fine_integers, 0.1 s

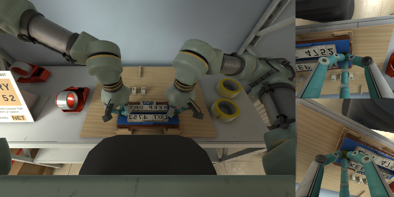R 335 -106 1005, 0 0 -100, 11 99 0, 13, tips 0 -16 148, 12 8 147, -12 6 147. L 335 104 1003, -1 0 -100, -41 91 0, 1, tips 0 9 145, 7 -4 145, -8 -4 145. Base. Head 0 54. Camera 97 0 1417, 58 0 -81, 0 -100 0
33485,-10568,100464,1747,31344,56,1332,0,-1644,14816,1151,805,14710,-1230,553,14715,33472,10356,100282,6617,-30638,-49,135,0,908,14497,730,-411,14492,-752,-412,14465,0,0,0,-1,9438

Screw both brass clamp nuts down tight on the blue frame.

33544,-10572,100687,2227,31342,64,1852,0,-1502,14748,1392,1049,14850,-1597,669,14895,33524,10351,100708,6161,-30723,-32,0,0,944,14527,709,-402,14457,-735,-372,14441,8,3,2,8,9434
